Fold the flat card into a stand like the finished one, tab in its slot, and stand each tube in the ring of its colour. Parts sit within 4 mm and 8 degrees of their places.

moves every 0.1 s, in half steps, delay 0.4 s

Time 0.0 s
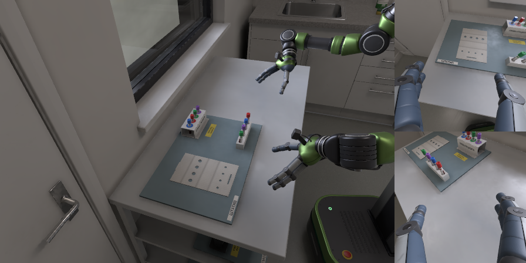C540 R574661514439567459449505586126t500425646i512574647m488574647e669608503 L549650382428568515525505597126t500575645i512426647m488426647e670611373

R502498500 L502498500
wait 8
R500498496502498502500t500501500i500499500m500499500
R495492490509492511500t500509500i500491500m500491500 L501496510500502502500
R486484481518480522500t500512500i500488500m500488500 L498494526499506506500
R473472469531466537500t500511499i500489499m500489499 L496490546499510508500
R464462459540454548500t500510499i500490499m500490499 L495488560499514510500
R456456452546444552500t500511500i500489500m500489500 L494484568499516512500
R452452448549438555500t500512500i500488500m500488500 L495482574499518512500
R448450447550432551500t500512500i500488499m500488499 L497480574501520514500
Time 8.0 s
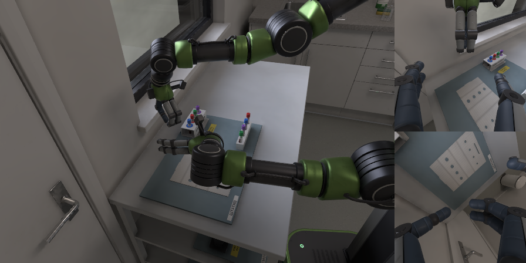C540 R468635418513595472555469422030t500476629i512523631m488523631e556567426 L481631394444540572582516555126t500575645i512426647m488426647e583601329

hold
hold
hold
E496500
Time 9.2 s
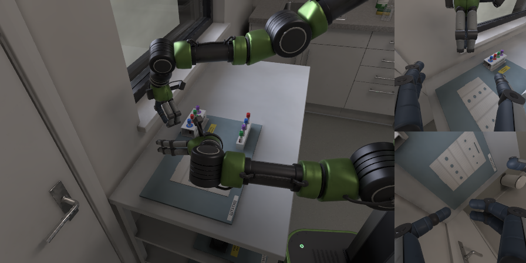C540 R467635417513595472555469422030t500476629i512523631m488523631e556567426 L480631394444540572582516555126t500575645i512426647m488426647e583601329

hold
hold
hold
hold
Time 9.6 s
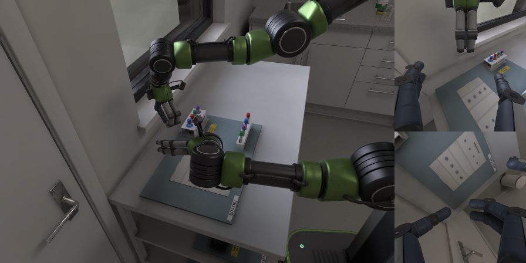C540 R467635417513595472555469422030t500476629i512523631m488523631e556567426 L480631394444540572582516555126t500575645i512426647m488426647e583601329

hold
R504504500e494498501 L503504501e494504501
R504514500e494508501 L503516501e494514501
R504530500e494524501 L503530501e494530501
R504546500e494536501 L502546499e494544501
R504560500e494544501 L502560499e494552501
R504568500e493546499 L502570499e494556501
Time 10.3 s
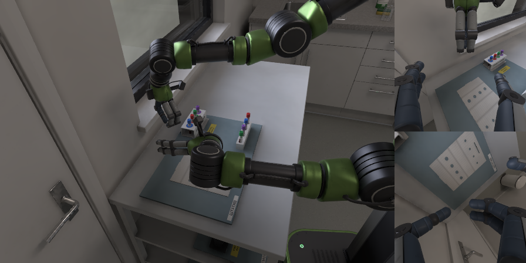C540 R467635417513595472555469422030t500476629i512523631m488523631e556567426 L480632394444540572582516555126t500575645i512426647m488426647e583601329

R504566500e494548501 L502566499e494556501
R504560500e494548501 L504562500e494556501
R504556500e494548501 L504558500e494554501
R504554500e494548501 L504554500e494554501
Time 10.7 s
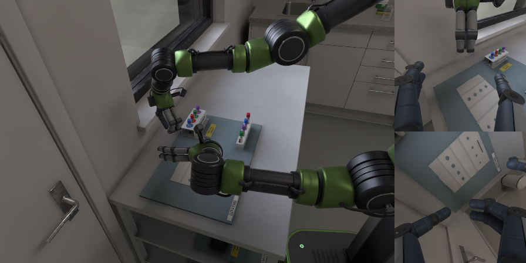C540 R467643417513595472555469422030t500476629i512523631m488523631e556573426 L480639394444540572582516555126t500575645i512426647m488426647e583607329

R504554500e494548501 L503554501e494554501
R504554500e494548501 L502554499e494554501
R504556500e494548501 L502556499e494554501
R504554500e494548501 L502556499e494554501
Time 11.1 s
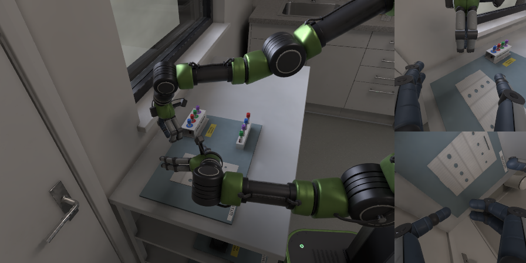C540 R467653417513595472555469422030t500476629i512523631m488523631e556582426 L480649394444540572582516555126t500575645i512426647m488426647e583616329

R504554500e496548500 L502554499e494554501
R504552500e496548500 L503554501e494554501
R504554500e494548501 L503554501e494554501
R504554500e494548501 L503556501e494554501
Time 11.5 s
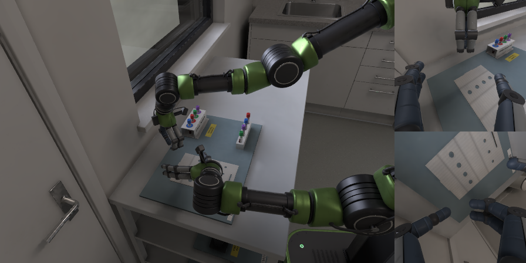C540 R467662417513595472555469422030t500476629i512523631m488523631e556591426 L480658394444540572582516555126t500575645i512426647m488426647e583625329

R504552500e496548500 L502554499e496554500
R504544500e496550500 L502544499e496554500
R504532500e497542499 L502532499e496546500
hold
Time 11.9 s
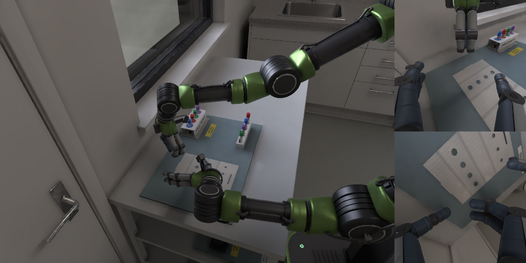C540 R467670417513595472555469422030t500476629i512523631m488523631e556600426 L480667394444540572582516555126t500575645i512426647m488426647e583634329

hold
hold
hold
R506522498 L505524507
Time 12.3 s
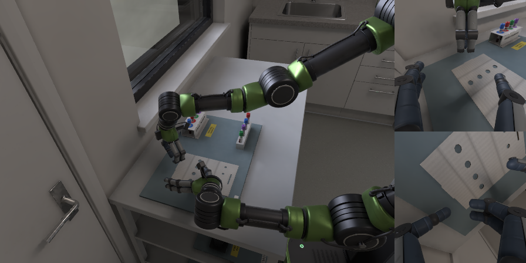C540 R467677417513595472555469422030t500476629i512523631m488523631e556608426 L480674394444540572582516555126t500575645i512426647m488426647e583643329

R507546495500502500500 L506546513
R510560493 L506562513
R513558494 L504562509
R514546496 L503556503
R514532498 L503548501
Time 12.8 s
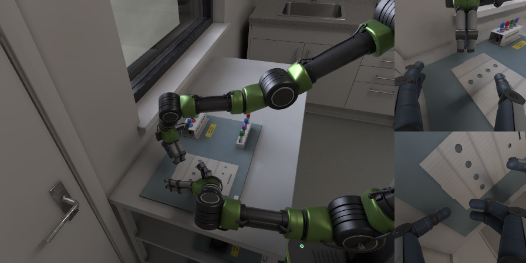C540 R467678417513595472555469422030t500476629i512523631m488523631e556610426 L480675394444540572582516555126t500575645i512426647m488426647e583644329

R516518497 L504532498
R520508496
R522506495 L504524500
R522504495
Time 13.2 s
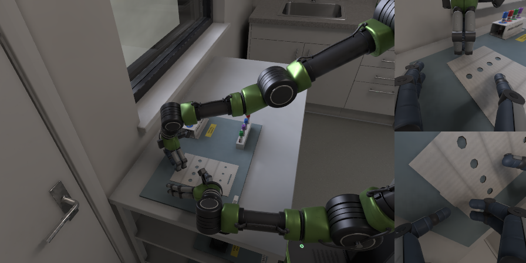C540 R468688416514595472554469422030t500476629i512523631m488523631e555608425 L481684396444540572582516555126t500575645i512426647m488426647e582644330

R518502496
R516498497
R514490498t500503500 Lt500498501
R514480498t500504500
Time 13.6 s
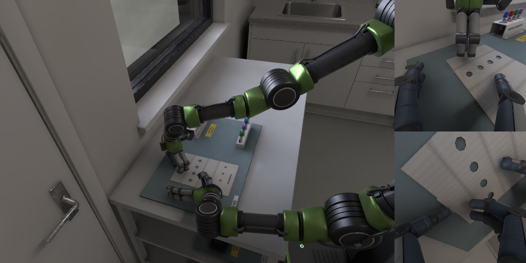C540 R470689416512595472555470422031t500475629i512523631m488523631e557611425 L480686396444539574582512556126t500575645i512426647m488426647e580643330

R514468498t500506499
R516460497t500507498
R520454496t500508498 Lt500497501
R525454493t500509497
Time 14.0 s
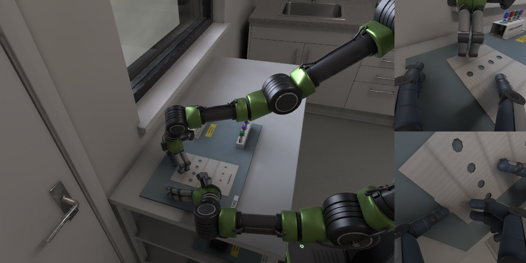C540 R471688415512595472555470422034t500472630i512523631m488523631e559615425 L480686396445539574582511556126t500576645i512426647m488426647e579642330

R529454492t500509497
R529460492t500509497 Lt500497502
R518484496t500509497
R503510501
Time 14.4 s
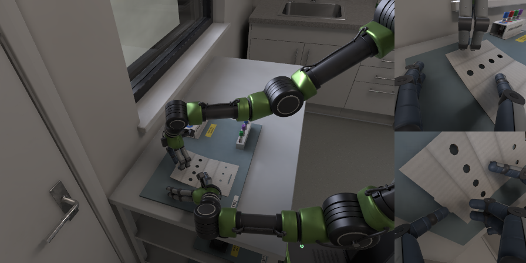C540 R472683415512595472555470422034t500472631i512523631m488523631e561618425 L480686396445539574583511555126t500576645i512426647m488426647e579643330

R484536507 Lt500497501
R472554510t500506498
R467562510
R471560508t500504499
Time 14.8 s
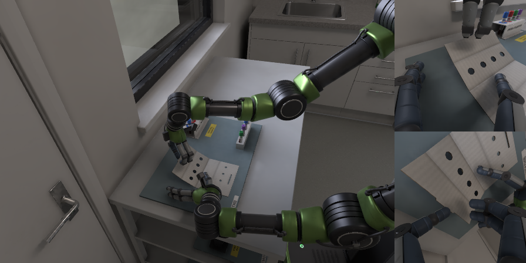C540 R474676414512595472555470422030t500476630i512523631m488523631e564621424 L480686396445539574583511555126t500576646i512426647m488426647e579642330

R481544506t500502500
Rt500498501 L504518500
Rt500495502
R502502504t500495501
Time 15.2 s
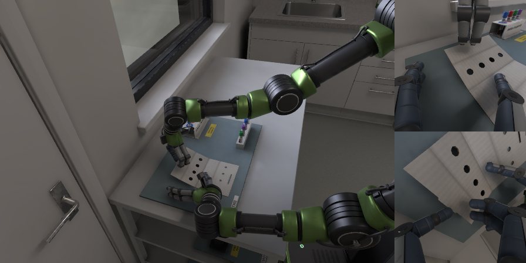C540 R471682416513595472554469422026t500480628i512523631m488523631e559614425 L481686396445539574583511555126t500575646i512426647m488426647e579642330

hold
Rt500498500 Lt500497501
hold
hold
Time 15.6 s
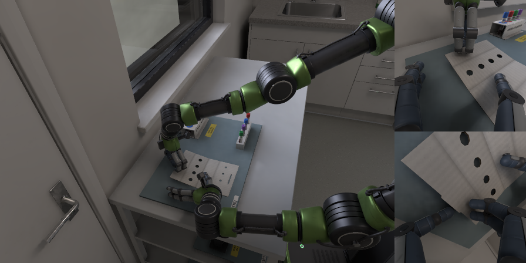C540 R468688416513595472554469422026t500480629i512523631m488523631e553604425 L480686396445539574583511555126t500575645i512426647m488426647e579642330

R516504511
R528510520
R538512518
R538508507 L504516500
R531504497 L504500500
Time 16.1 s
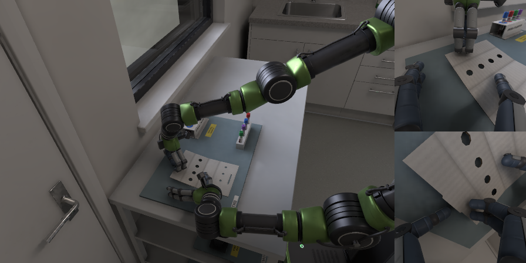C540 R468688417513595472554469422030t500476629i512523631m488523631e553604425 L481686396445539574582511555126t500575645i512426647m488426647e579643330

R524504494 L500484500
R517504495t500501500 L475474502
Rt500502500 L446466506494502507500
L421472508t500499500
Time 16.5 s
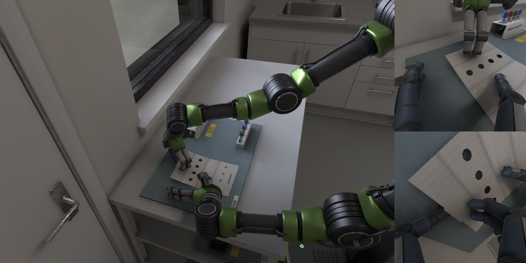C540 R472689419513595472554470422031t500475629i512523631m488523630e560616426 L481686396445539574582511555126t500575645i512426647m488426647e579643330

Rm500501501 L416490508t500502499
L437520506
R505502498 L467544504
R507496495 L489544500
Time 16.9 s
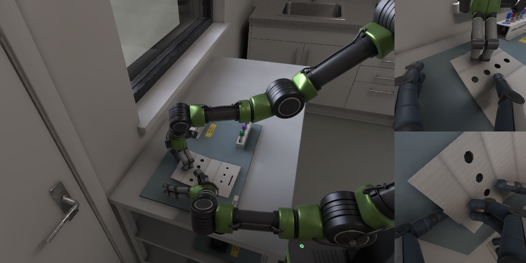C540 R474689419513595472554470422031t500475629i512523631m488523630e563620426 L476683396444540573582514555126t500573646i512426647m488426647e578642330

R509488490
R513478484
R513470479 Lt500497502
R517468475t500505499
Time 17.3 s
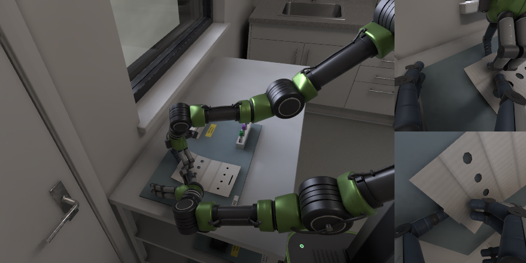C540 R474689419513595472554470422031t500476629i512523631m488523631e563621426 L466685397445539574583515554126t500577644i512426647m488426647e563630333

R523468473 L506520499492498506500t500496502
R527472473t500506498m500499499 L507518501
R532478473t500507497 Lt500495502
R533484477
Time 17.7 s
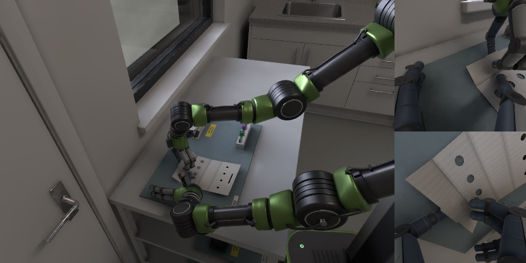C540 R476686417513595472554469422034t500473631i512523631m488524631e564622426 L466686397446539575583511554126t500577644i512426647m488426647e558625333

R532492479t500507497 Lt500495502
R524496485t500507497
R514498492
R483500507 Lt500495503
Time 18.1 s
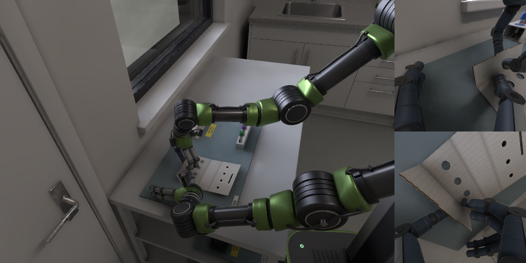C540 R480682413513595472554469422032t500474631i512523631m488523630e568626424 L466686397446539574583511555126t500577645i512426647m488426647e559626333

R458504525 L504516500t500494503
R444516542 L504500500
R445526548 L507484501
R462524538t500501499 L530472498
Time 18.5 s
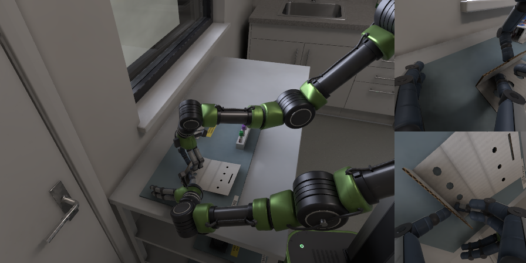C540 R483682411513595472554470422029t500476629i512523631m488523630e572629424 L466686397446539575583511554126t500576645i512426647m488426647e559626333

Rt500498501 L559466494
Rt500496502 L586478491t500500499
Rt500496502 L596500489t500503498
L573526492t500504498
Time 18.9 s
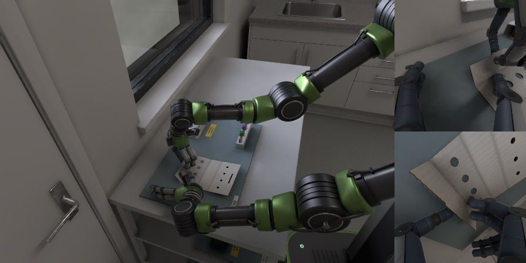C540 R475685417514595472554469422025t500481628i512523631m488523630e565623425 L466685397445540574583512555126t500573647i512426647m488426647e561628333

L542542497
Rt500499500 L515538500
L506528499
Lt500502499
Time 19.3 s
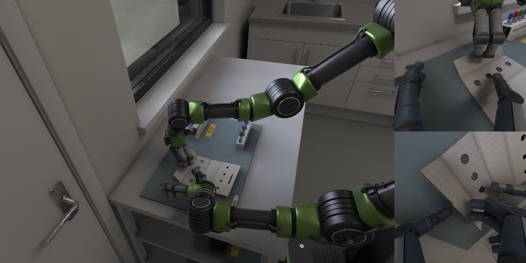C540 R474685419513595472554469422029t500477629i512523631m488523630e563620427 L478683396444540572582515555126t500573646i512426647m488426647e576641331

R501500502
hold
R501500502 Lt500503499
Rm500500501
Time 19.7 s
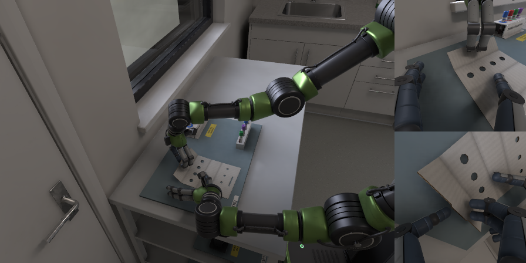C540 R474685419513595472554469422030t500476630i512523631m488523630e562619427 L480686396445539574582513555126t500574646i512426647m488426647e580643330

hold
R499500503 Lt500504499
R496502502
hold
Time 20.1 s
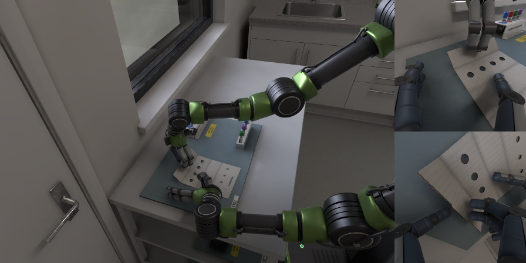C540 R474686419513595472554469422030t500476630i512523631m488523630e562619427 L480686396445538574582511555126t500574646i512426647m488426647e579642330

Lt500504498
Rm500500499
hold
Lt500505497
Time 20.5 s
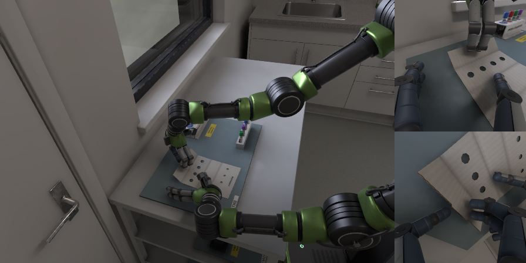C540 R474686419513595472554469422030t500476630i512523631m488523631e562619427 L480686395445538574582511556126t500574646i512426647m488426647e579642330

hold
R504502500500502500500
R522510495500508500500
R537518490500512500500 Lt500505498
R550520485
R549516483
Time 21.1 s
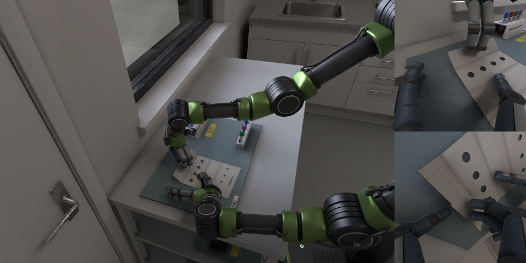C540 R473686419513595472554469422030t500476630i512523631m488523631e562619427 L480686395445539574582511556126t500574645i512426647m488426647e579642330

R545510483
R537506486
R530502489
R526498491
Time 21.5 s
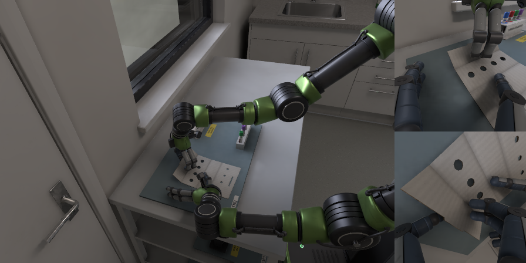C540 R478688417512595471550469419030t500476630i512523631m488523630e566624426 L480686395445539574582511556126t500575645i512426647m488426647e579643330

R520492491 Lt500505498
R515484494
R511476495t500502500 Lt500505498
R514470496
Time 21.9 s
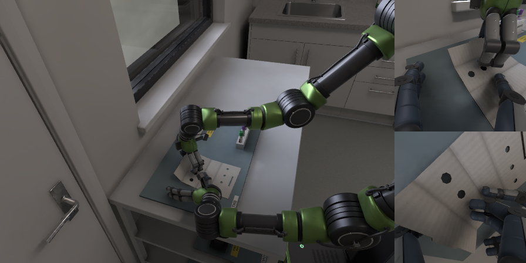C540 R484689415511595471550470419031t500475629i512523631m488523630e572630425 L480686395445538574582511556126t500575645i512426647m488426647e579643330

R517466495
R521464493t500504498 Lt500505498
R526464489t500505498
R531466486
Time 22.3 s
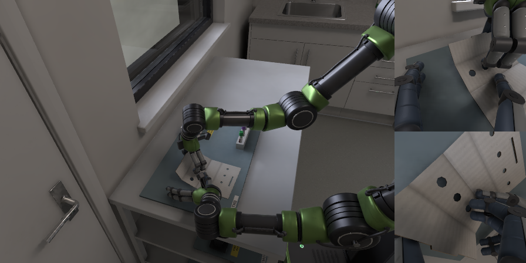C540 R486687414511595471550469419033t500474630i512523631m488523630e574632425 L480686395445539574582511556126t500575645i512426647m488426647e579643330

R535472485
R539476483t500504498
R540482482t500504498
R540488482t500504498
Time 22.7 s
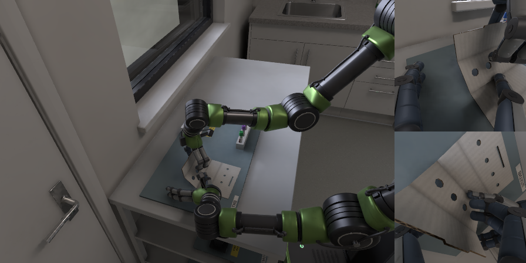C540 R489682413511595471550469419032t500475630i512523631m488523630e576634425 L480686395445539574582511556126t500575646i512426647m488426647e579643330

R540494482
R537500484
R526502489
hold
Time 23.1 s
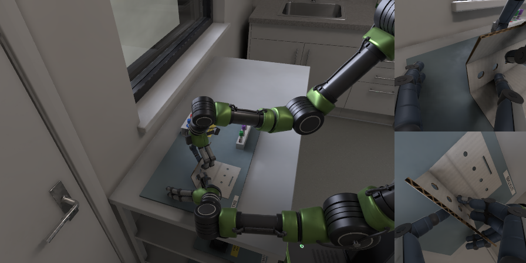C540 R494678410511595471550469419031t500476629i512523631m488523630e580637424 L480686395445539574582511556126t500575646i512426647m488426647e579643330

hold
Rm500499500
Lt500502499
Rt500505499
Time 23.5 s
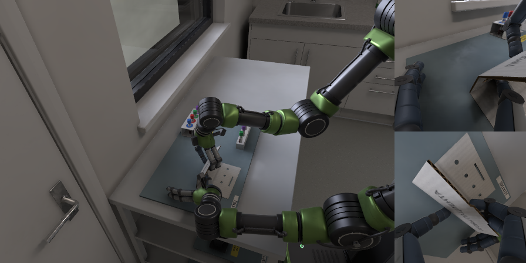C540 R499678408511595471550470419031t500475629i512523631m488524630e585640423 L480686395445539574583511555126t500577645i512426647m488426647e579643330

Rt500500501m500500501
Rt500493508i500507507m500504505 Lt500501499
Rt500476516i500524515m500523515
Rt500460516i500535516m500535516
Rt500461507i500538508m500539509 Lt500501500
Ri500524502
R501500502t500488498i500514499m500514499 Lt500500501
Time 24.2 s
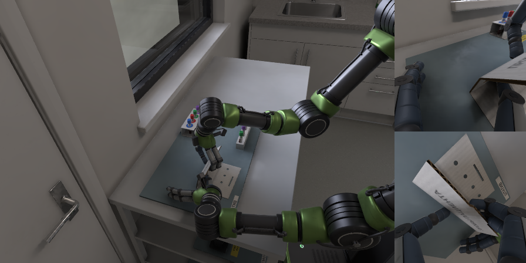C540 R499678408511595471550470419035t500473632i512525633m488525632e585640423 L480686395445539574583511555126t500577645i512426647m488426647e579642330

Rt500494499i500507499m500507499
Rt500496499i500504499
Rt500499500i500500499m500499500 Lt500499499
R496500500499490498500t500502501i500490500m500490500
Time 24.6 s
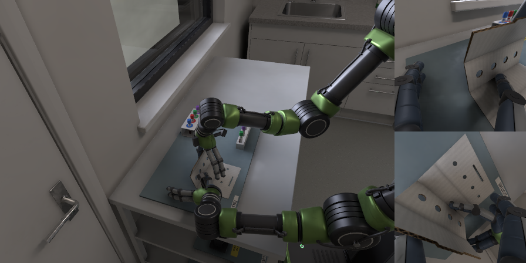C540 R500678408512595471550469419120t500429646i512567648m488567648e585640423 L480686395445539574583511555126t500577645i512426647m488426647e579642330

R488498498498478494500t500505502i500499501m500499501
R481496495497466493500t500508503i500499501m500499501 Lt500499500
R475496493496458491500t500512504i500497502m500497502
R475496493496454491500t500511503i500494502m500494502 L504506500491504508500t500499501
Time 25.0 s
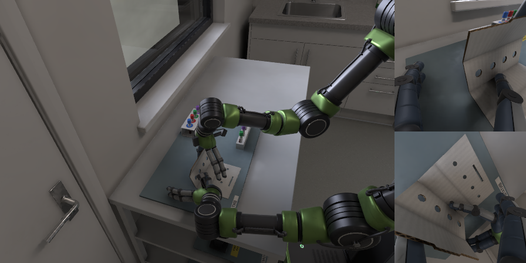C540 R500678408512595471550469419126t500423645i512572647m488572647e585640423 L481686395445539574583511555126t500576645i512426647m488426647e579642330

R475496493495454489500t500509502i500494502m500494502 L507488497491510508500
R475496493493454490500i500496501m500496501 L515474480t500499501
R477494493493456490500t500503500 L528466453494508507500
R482494493493456488500t500489496i500508497m500508497 L538474431
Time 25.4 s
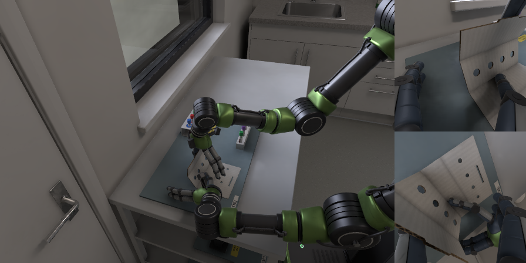C540 R497678407521594473562466429118t500433648i512567649m488567649e581637423 L481686396445539574583511555126t500576644i512426647m488426647e579642330

R487494490491458484500t500493496i500504497m500501497 L544496422499502503500
R493498490488468477500t500496497m500503497 L537522436
R502502490485478470500t500501499i500499499m500499499 L522542460
R507504495485490471500t500503499i500497499m500497499 L510540483
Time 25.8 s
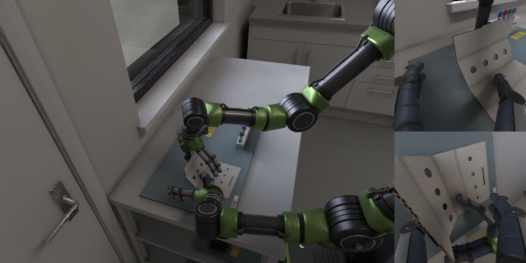C540 R493678406533591476575460448107t500439649i512563650m488563650e574632422 L483683392448540575585515551126t500575645i512426647m488426647e581644329

Rt500504500i500496500
Rt500501500i500501500m500501500 L505526498
Rt500506501i500496501m500497501
Rt500501500i500499500m500499500
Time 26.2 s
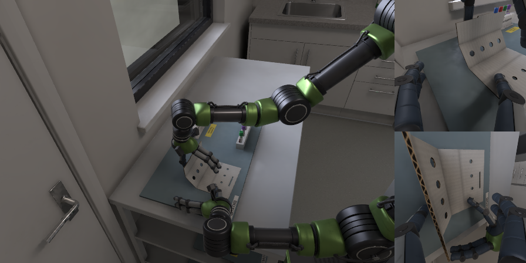C540 R492677404548585478577447464116t500433646i512566647m488565647e566624422 L488685383448539576585515551126t500575645i512426647m488426647e587647325

R502500499t500504501i500496501m500495501
Rt500508501i500494501m500493501
Rt500509501i500493501m500492501
Rt500496499i500502499m500503499
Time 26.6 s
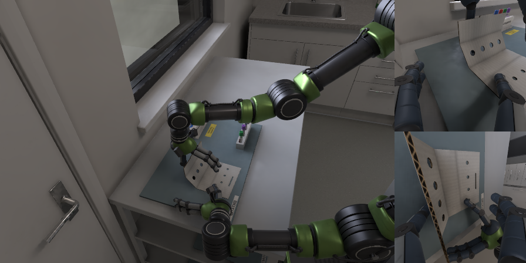C540 R493677404553581475574441466108t500438646i512563647m488562647e562619423 L488686382448538577585511551126t500575645i512426647m488426647e586646324

hold
hold
R501498497i500502499
hold
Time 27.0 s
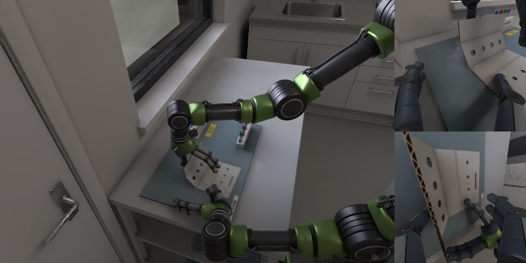C540 R493677404553581475574441466094t500445647i512557648m488555648e563619423 L488686382449538577585511552126t500575645i512426647m488426647e586646324

hold
hold
R513500494497498493500
R526500489494498485500
R529500487492498482500
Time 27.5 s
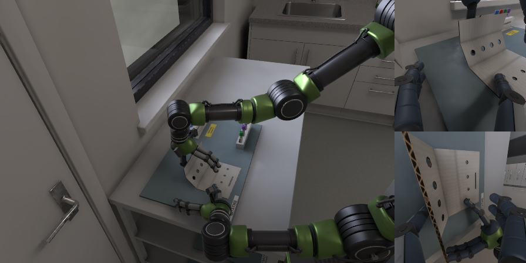C540 R493677404553581475574441466107t500437646i512562647m488561647e563619422 L488686382449538577585511552126t500575645i512426647m488426647e586646324

R526498489493500483500
R520488491
R519478494 Lt500500501
R519472494
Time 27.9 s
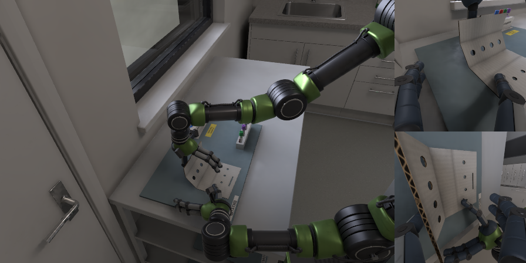C540 R495677403556578474572438468107t500437646i512562646m488561647e562619422 L488686382449538577585511552126t500575645i512426647m488426647e586646324

R520468491
R524470490
R526472489t500505501
R528476488t500507501 Lt500500499
